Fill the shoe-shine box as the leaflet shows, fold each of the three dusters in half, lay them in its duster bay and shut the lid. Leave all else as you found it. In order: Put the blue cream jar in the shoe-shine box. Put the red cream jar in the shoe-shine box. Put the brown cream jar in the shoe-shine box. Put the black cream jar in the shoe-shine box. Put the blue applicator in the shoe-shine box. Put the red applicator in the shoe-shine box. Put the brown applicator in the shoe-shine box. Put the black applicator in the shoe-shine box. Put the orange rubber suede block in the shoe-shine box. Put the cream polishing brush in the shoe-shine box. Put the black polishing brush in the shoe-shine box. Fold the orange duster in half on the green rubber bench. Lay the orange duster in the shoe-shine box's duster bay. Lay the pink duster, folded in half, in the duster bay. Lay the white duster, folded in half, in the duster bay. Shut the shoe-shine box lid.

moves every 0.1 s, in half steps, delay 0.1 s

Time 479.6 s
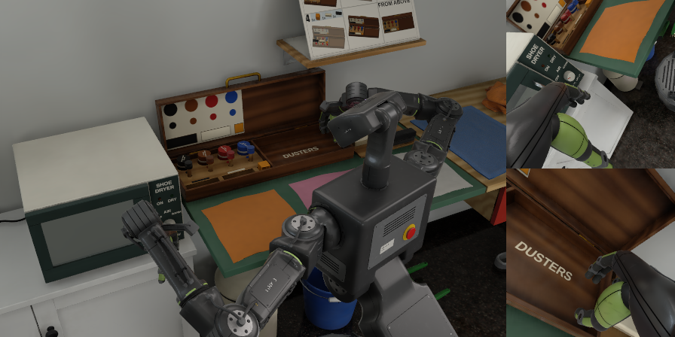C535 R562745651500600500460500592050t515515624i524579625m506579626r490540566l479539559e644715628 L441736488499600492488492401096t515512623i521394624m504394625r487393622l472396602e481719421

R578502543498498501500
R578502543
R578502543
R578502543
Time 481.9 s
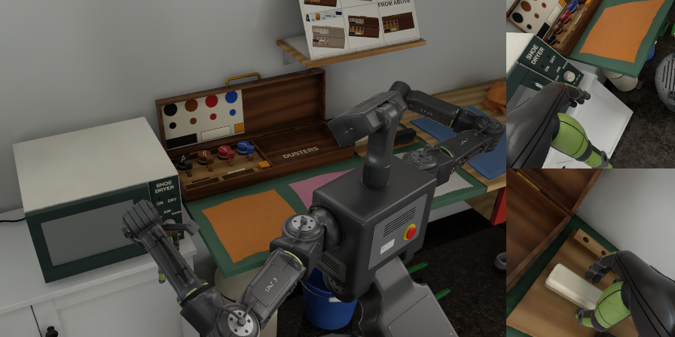C535 R597755670499600500459500591050t515515624i524579625m506579626r490540566l479539559e670720606 L441736488499600492488492401096t515512623i521394624m504394625r487393622l472396602e480719421

Rt500505500i500495500m500494500
hold
Rt500505500i500495500m500494500
Rt500504500i500495500m500494500
Rt500504500i500495500m500494500
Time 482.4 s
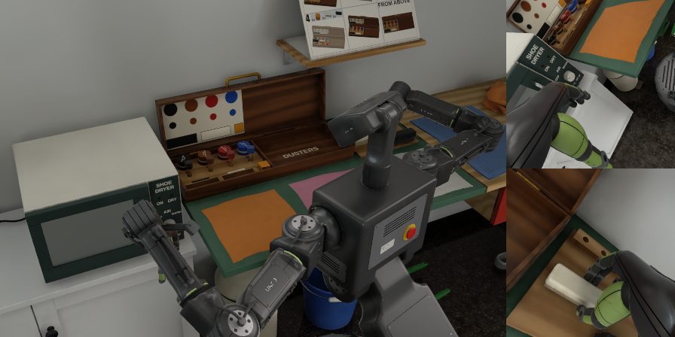C535 R597755670499600500459500591039t515520624i524573625m506573626r490540566l479539559e670720606 L441736488499600492488492401096t515512623i521394624m504394625r487393622l472396602e480719421

Rt500504500i500495500m500494500
Rt500504500i500494500m500494500
Rt500499500i500494500m500499499
Rt500506499i500498499m500497498
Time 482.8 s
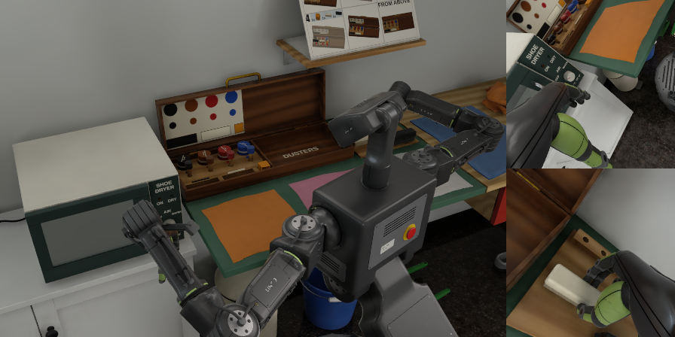C535 R597755670499600500459500591032t515521625i524568626m506567626r490540566l479539559e670720606 L441736488499600492488492401096t515512623i521394624m504394625r487393622l472396602e480719421

Rt501516496i499495498m500493497r500500498l500501498
Rt502525493i498492497m500490496r500500497l501500497
Rt502524493i498490497m500489496l501500497
Ri499489497m500488496r500500497l501500498
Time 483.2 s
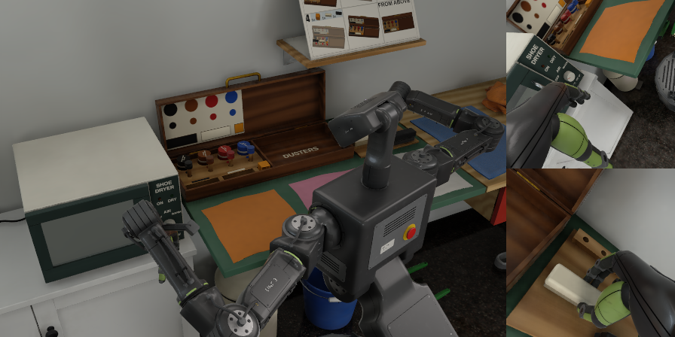C535 R597755670499600500459500591029t515524624i523568625m506567625r490540563l479539557e670720606 L441736488499600492488492401096t515512623i521394624m504394625r487393622l472396602e480719421

Rr500500497l500500498
Rl500500498
Rr500500497l500500498
hold
R499494503r499501497l500501498
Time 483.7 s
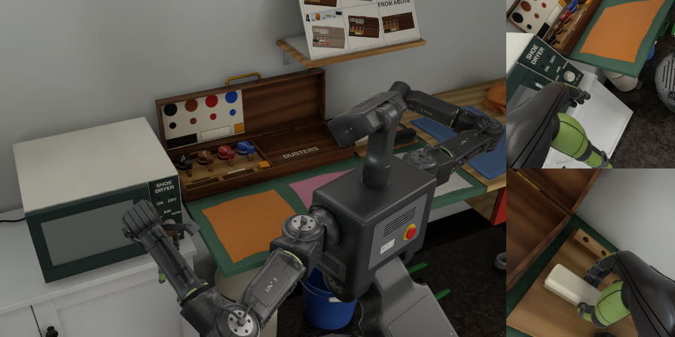C535 R597755670499600500459500591029t515524624i524567625m507567625r491540559l479539554e670720606 L441736488499600492488492401096t515512623i521394624m504394625r487393622l472396602e480719421

R499484503
R498470501
R497458499r500501499l500501499
R492452495
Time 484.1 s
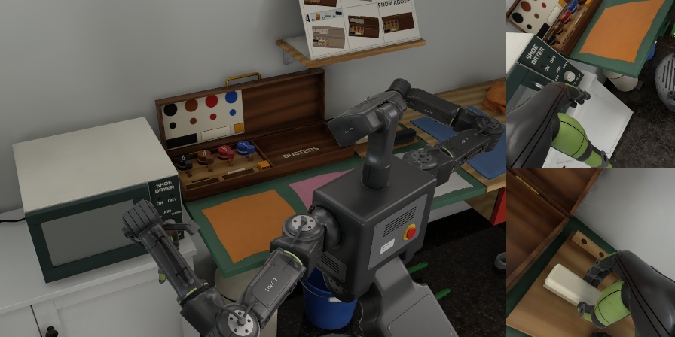C535 R597752670499600500459500591029t515524624i524567625m507567625r490541557l478540552e669720607 L441736489499600492488492401096t515512623i521394624m504394625r487393622l472396602e480719421

R481454488
R460466479r500501499l500501499
R439484468
R425494460
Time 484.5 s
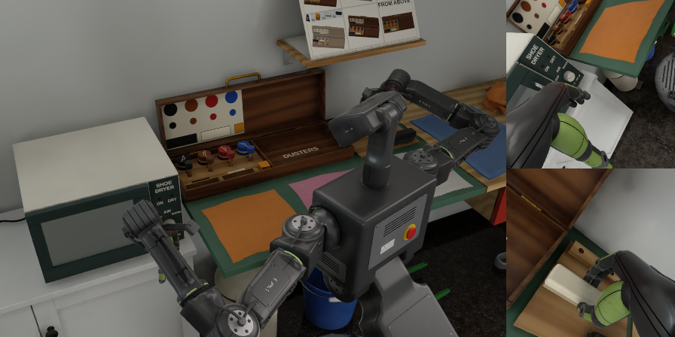C535 R591742666499600500459500591029t515524624i524567625m507567625r490542556l478542551e665719612 L441736488499600492488492401096t515512623i521394624m504394625r487393622l472396602e480719421

R420498458
R418498458e452484542 Le501500502
R418500458e445482542
R420498458e441482542
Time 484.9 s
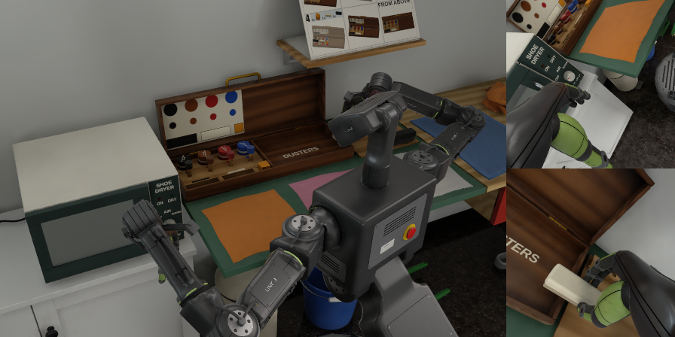C535 R577742658500600500459500591029t515524624i524567625m507567625r490542556l478542551e658717619 L441736488499600492488491401096t515512623i521394624m504394625r487393622l472396602e480719421

R421500455
R420498458
R420500458
R420500458
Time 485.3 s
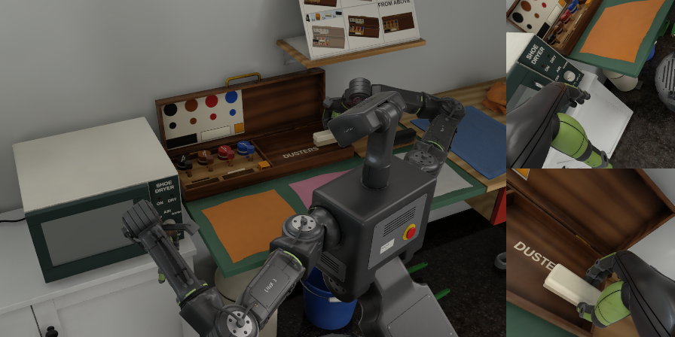C535 R559742649500600500459500591029t515524624i524567625m507567625r490542556l478542551e644714628 L441736488499600492488492401096t515512623i521394624m504394625r487393622l472396602e480720422

R420498458
R422498457e412478523
R422498457 Le504494499
R422498457500500500500
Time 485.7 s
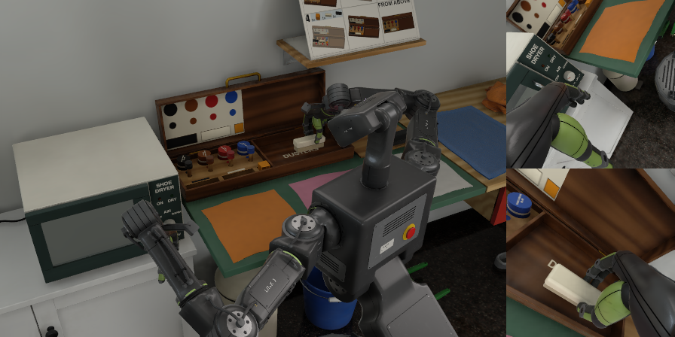C535 R542742639500600500459500591029t515524624i524567625m507567625r490542556l478542551e625710635 L441736489499600492488491401096t515512623i521394624m504394625r487393622l472396602e480720422

R422498457
R420500460
R421500461
R422500463
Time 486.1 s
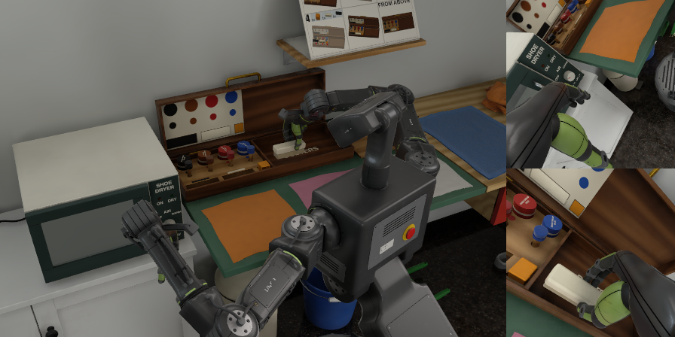C535 R522742629500600500459500591029t515524624i524567625m507567625r490542556l478542551e600707636 L441736489499600492488492401096t515512623i521394624m504394625r487393622l472396602e481719421

R420500464
R420500464t503523494i498489497m499488496r500501500
R420500464
R420498464
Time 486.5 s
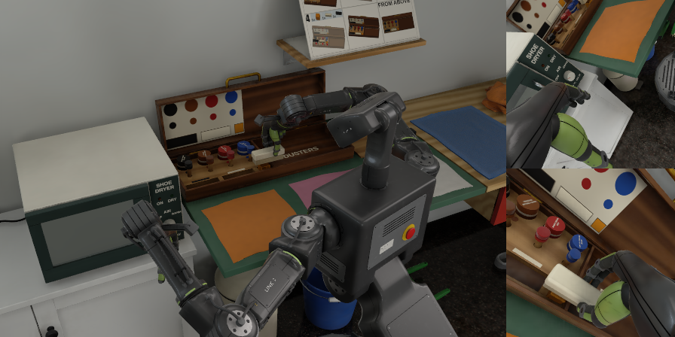C535 R507742622500600499459501591029t516524624i524567625m507567625r490542556l478542551e586705633 L441736489499600492488492401096t515512623i521394624m504394625r487393622l472396602e481719421

R420498464
R433504470
R454512479
R472518489
